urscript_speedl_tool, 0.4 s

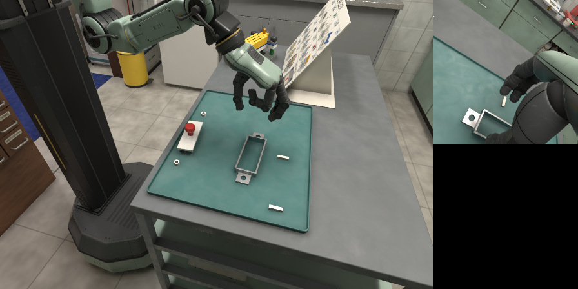R 103 374 541, 0 100 1, 93 1 -37, 65, tips 20 14 148, 31 98 150, 8 98 150, -13 49 80. Camera 1370, 1 68 74, 100 -1 0

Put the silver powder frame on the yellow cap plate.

speedl(in_tool([-0.124, 0.033, 0.053, 0.00, -0.01, -0.07]), a=5)
rq_move(111)
set_thumb([0.000, 0.000, 0.000])
set_index([0.000, 0.000, 0.000])
set_middle([0.000, 0.000, 0.000])
set_ring([0.000, 0.000, 0.000])
